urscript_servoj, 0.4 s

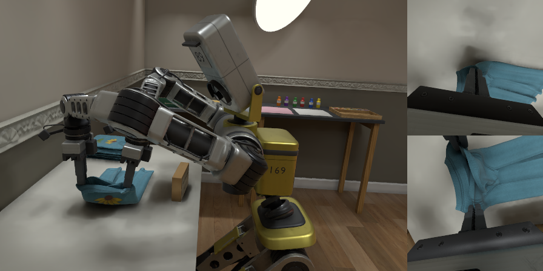R joints 121 -6 -98 91 -71 80 -85, 352 115 871, 19 0 -98, -1 -100 0, 3. L joints 122 23 -118 83 -57 83 49, 480 111 871, -5 0 -100, -1 -100 0, 4. Torso joints 218. Base. Camera 163 977 1255, -1 -96 -27, -100 0 6
servoj([2.1031, -0.1086, -1.7114, 1.5882, -1.2339, 1.3996, -1.4856]) # right
rq_move(247) # right
servoj([2.1246, 0.3959, -2.0509, 1.4412, -0.9944, 1.4513, 0.8626]) # left
rq_move(246) # left
set_torso([0.218])
set_base([0.000, 0.000, 0.0000])

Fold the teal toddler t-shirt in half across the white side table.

servoj([2.1677, 0.0435, -1.6605, 1.7161, -1.2073, 1.4486, -1.4945]) # right
rq_move(255) # right
servoj([2.1593, 0.2825, -1.9932, 1.3434, -0.9459, 1.5156, 0.9021]) # left
rq_move(255) # left
